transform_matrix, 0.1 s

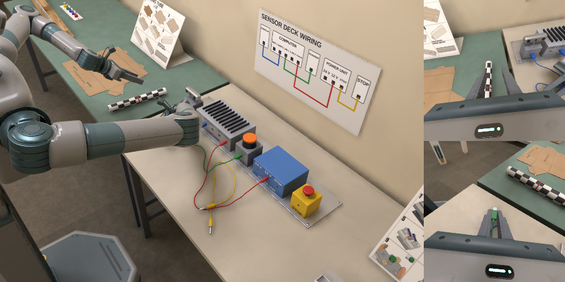R 548 149 19, -37 68 -63, 88 48 0, 16. L 611 318 165, 76 0 -65, 1 -100 0, 45. Base. Camera 42 -1052 1100, 43 60 -68, 81 -59 -1
right matrix: -0.304 0.876 -0.374 0.548 0.552 0.482 0.680 0.149 0.777 0.000 -0.630 0.019; gripper: 0.016
left matrix: 0.647 0.006 0.762 0.611 0.005 -1.000 0.004 0.318 0.762 0.001 -0.647 0.165; gripper: 0.045
base: 0.000 0.000 0.000

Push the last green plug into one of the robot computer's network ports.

right matrix: -0.292 0.884 -0.364 0.548 0.548 0.467 0.694 0.149 0.784 0.003 -0.621 0.030; gripper: 0.000
left matrix: 0.647 0.006 0.762 0.611 0.004 -1.000 0.005 0.318 0.762 0.000 -0.647 0.165
